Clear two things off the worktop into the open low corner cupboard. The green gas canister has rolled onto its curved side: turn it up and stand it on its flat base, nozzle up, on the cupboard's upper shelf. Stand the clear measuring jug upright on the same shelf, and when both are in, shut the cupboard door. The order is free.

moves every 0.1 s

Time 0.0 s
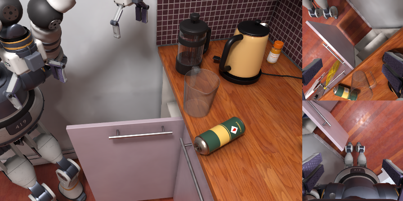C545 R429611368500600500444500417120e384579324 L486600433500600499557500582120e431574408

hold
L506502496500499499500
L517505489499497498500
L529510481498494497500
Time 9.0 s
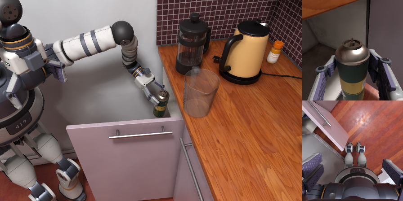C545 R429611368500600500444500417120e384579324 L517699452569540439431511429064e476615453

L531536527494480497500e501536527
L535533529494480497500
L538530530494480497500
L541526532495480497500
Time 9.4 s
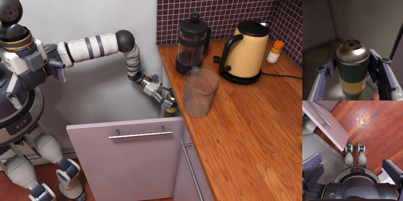C545 R429611368500600500444500417120e384579324 L532713464585531457453506412064e475630465

L542523533495480497500e496534511
L541521533495481496500e496536504
L540520532496482496500e495537500
L533520527497485497500e495537496
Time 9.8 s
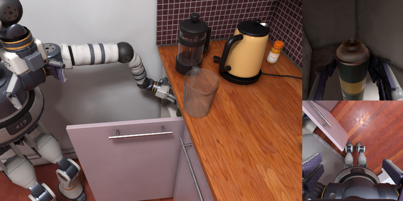C545 R429611368500600500444500417120e384579324 L549722477595523478477502403064e473646468

L523521518498490499500e494536495
L513521510498494500500e492531498
L506518504e491525500
L501515501e493519499
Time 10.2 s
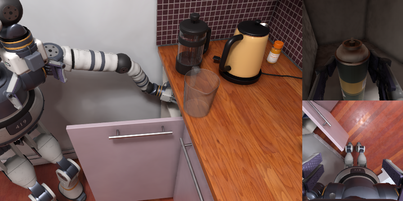C545 R429611368500600500444500417120e384579324 L553730481596522484484500401064e470660467

L500511500e494514499
L500508500500500500528e496510500
Le498504501
hold
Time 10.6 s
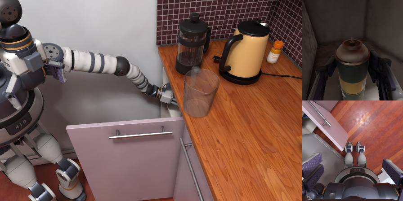C545 R429611367500600500444500417120e384579324 L553732481596522484484500401064e468664467

hold
hold
L500501499
hold
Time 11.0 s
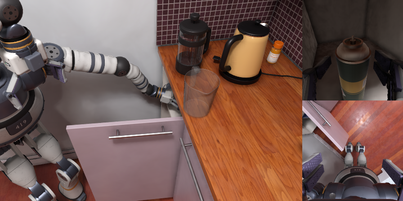C545 R429611368500600500444500417120e384579324 L553733481596522484484500401092e468664467

hold
hold
hold
L489496502
L478493504
